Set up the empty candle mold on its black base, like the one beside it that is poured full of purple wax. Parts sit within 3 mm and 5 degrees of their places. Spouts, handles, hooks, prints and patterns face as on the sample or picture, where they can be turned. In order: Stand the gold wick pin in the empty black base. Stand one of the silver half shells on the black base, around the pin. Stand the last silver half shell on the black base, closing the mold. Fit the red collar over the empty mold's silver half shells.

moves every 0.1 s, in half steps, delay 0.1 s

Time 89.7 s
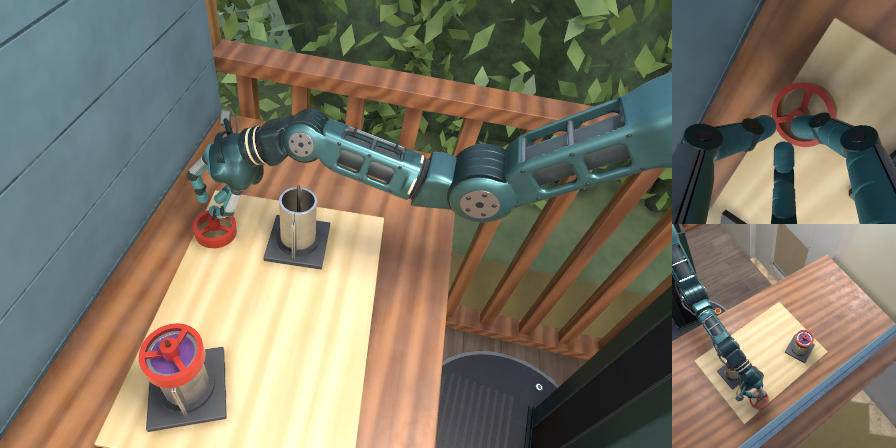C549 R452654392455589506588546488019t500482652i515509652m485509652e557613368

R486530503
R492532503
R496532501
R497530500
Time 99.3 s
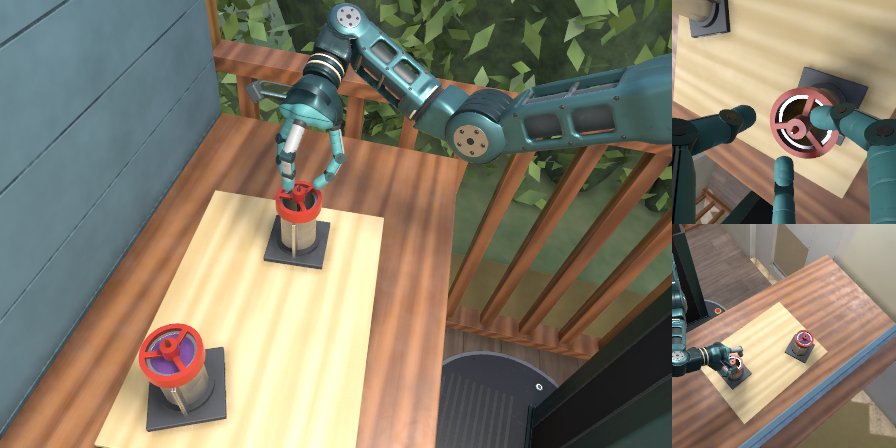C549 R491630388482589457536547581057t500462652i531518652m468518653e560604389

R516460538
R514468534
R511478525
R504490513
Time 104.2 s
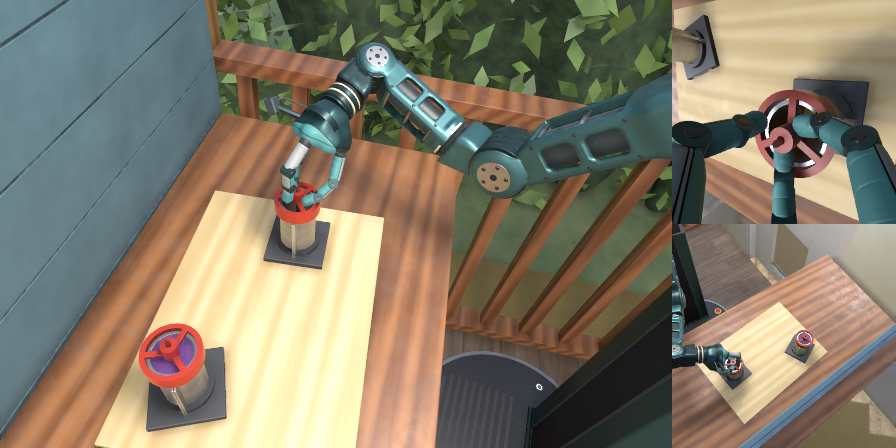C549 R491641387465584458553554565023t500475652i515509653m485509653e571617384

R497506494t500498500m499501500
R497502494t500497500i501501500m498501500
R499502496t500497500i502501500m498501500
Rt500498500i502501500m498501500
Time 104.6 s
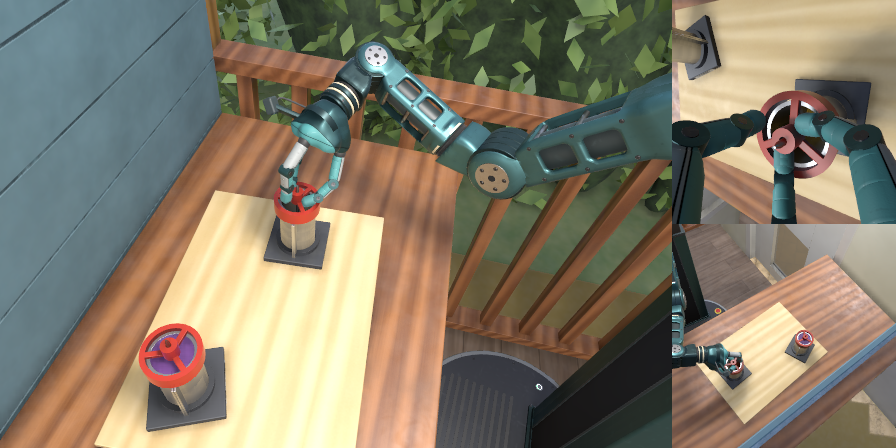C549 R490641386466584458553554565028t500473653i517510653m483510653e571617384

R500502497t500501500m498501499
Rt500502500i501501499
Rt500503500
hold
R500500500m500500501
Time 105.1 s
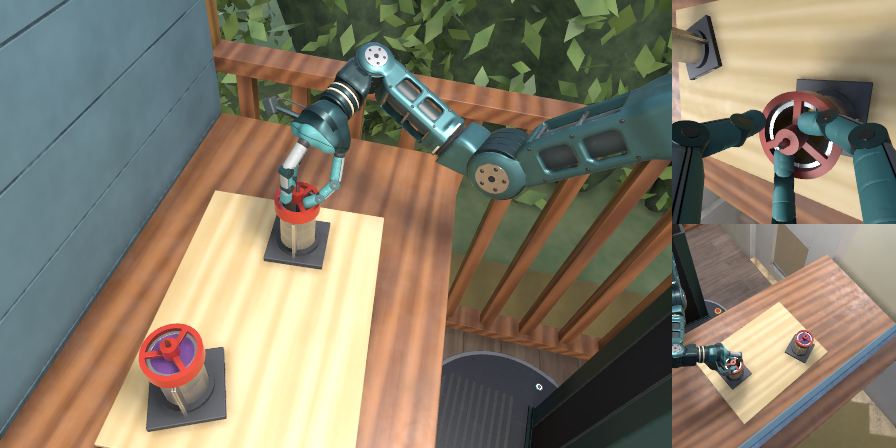C549 R490640386466584458553554565030t500474653i520511653m481511652e571617384

R503488506
R506474508
R508460511i501501500m499501500
R511452514i502501500m497502499
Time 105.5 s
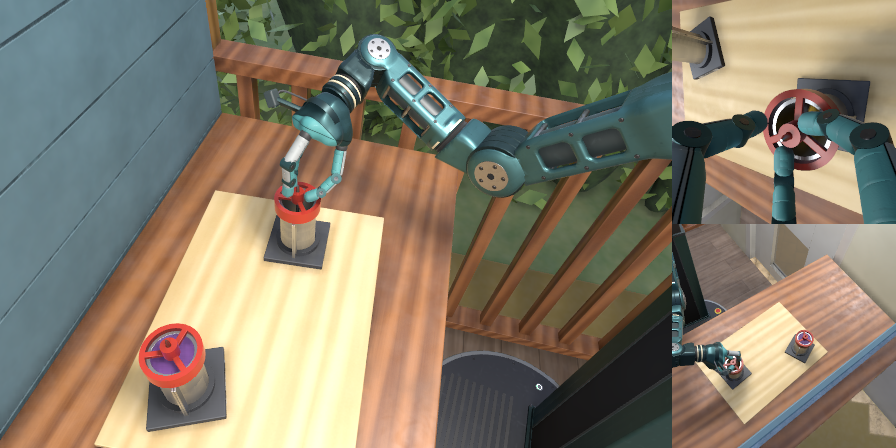C549 R491637387466584458553554565030t500475653i520511652m481511653e570617384

R520456523
R531464537
R542466554
R551464565
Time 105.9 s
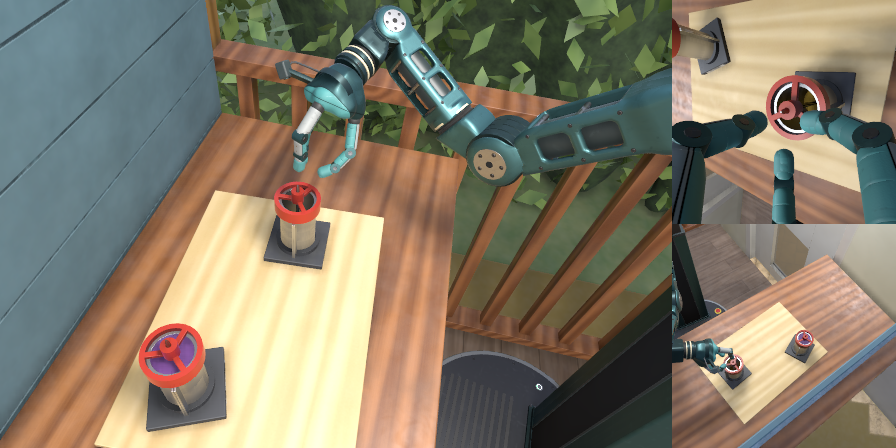C549 R496627394466584458553554565034t500475653i521512652m478513652e571615388

R551466565
R547470558
R537480542
R524486530
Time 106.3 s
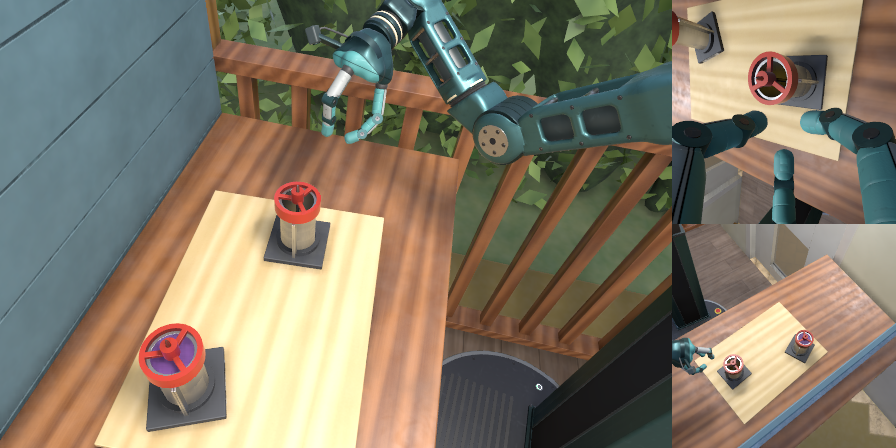C549 R507620407465584458553555565034t500475653i522512652m478513652e574611397

R511494514
hold
R500502500
hold
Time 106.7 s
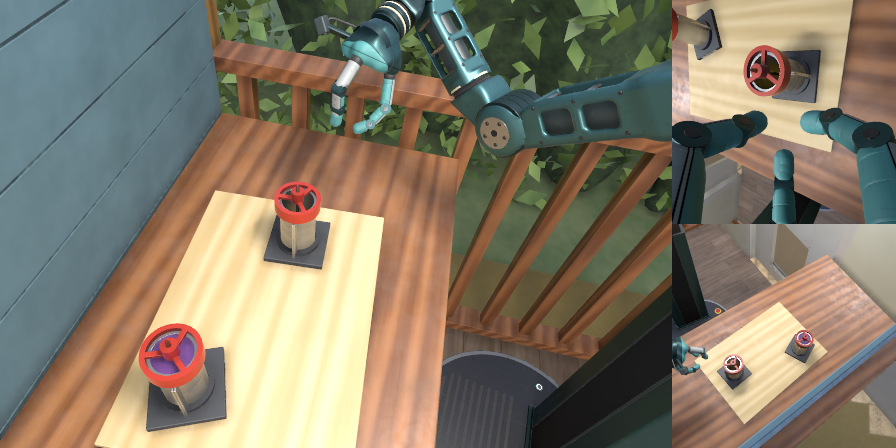C549 R509618409466584458553555565034t500475653i522512652m478513652e575610400

hold
hold
hold
hold
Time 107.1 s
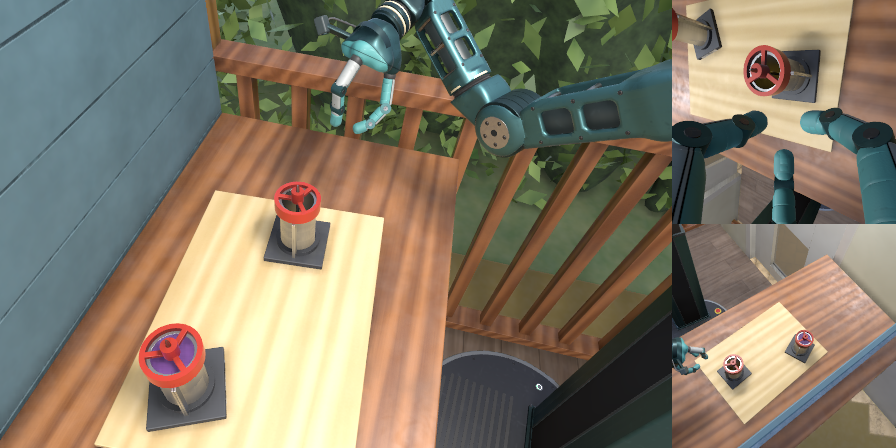C549 R509618409466584458553555565034t500475653i522512652m478513652e575610400

hold
hold
hold
hold
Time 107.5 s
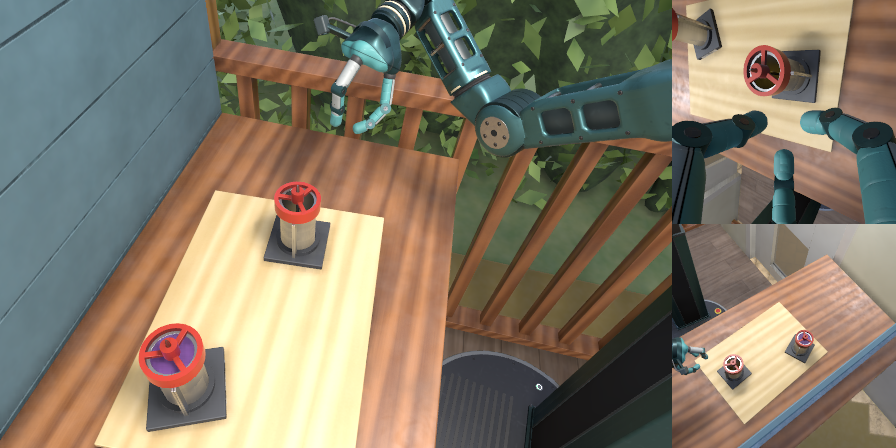C549 R509618409466584458553555565034t500475653i522512652m478513652e575610400

done
